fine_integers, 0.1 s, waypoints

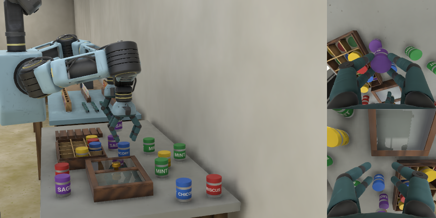R 382 -141 109, 0 1 -100, -98 21 1, 43, tips 19 -29 131, 19 29 131, -19 30 131, -19 -29 131. L 424 43 148, 2 0 -100, 82 -57 2, 26, tips 19 20 131, 19 -23 131, -19 -21 131, -19 19 130. Base. Camera -191 -1530 502, 46 87 -19, 88 -47 -1
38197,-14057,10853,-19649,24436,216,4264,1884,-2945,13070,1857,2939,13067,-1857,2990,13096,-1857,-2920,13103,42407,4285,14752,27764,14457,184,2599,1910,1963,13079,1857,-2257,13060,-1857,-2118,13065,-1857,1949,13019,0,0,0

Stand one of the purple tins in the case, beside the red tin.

41728,-23612,10726,-19662,24466,-105,4356,1884,-2950,13066,1857,2921,13070,-1857,2972,13099,-1857,-3007,13101,33490,3988,14986,26005,17587,-36,1152,1828,708,12678,1857,-418,12416,-1857,-273,12416,-1857,258,12426,-24,20,1
